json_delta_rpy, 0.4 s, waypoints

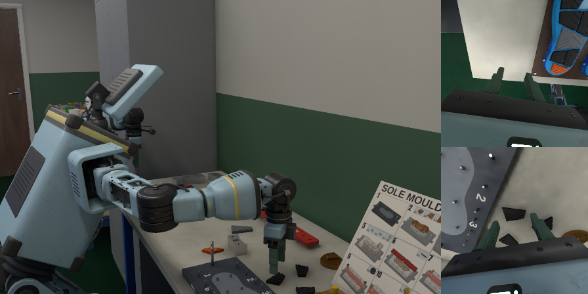R 377 -682 44, 0 0 -100, 83 56 0, 65. L 362 250 124, 0 0 -100, -28 -96 0, 44. Base. Camera -315 -1472 584, 53 82 -21, 84 -55 -1

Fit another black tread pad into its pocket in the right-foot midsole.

{"right": {"position": {"x": 2.1, "y": 0.7, "z": -32.6}, "rotation": {"roll": 0.0, "pitch": 0.0, "yaw": 0.3}}, "left": {"position": {"x": 0.0, "y": -0.2, "z": -0.2}}, "base": {"forward": -0.1, "left": 0.0, "turn_left": 0.0}}
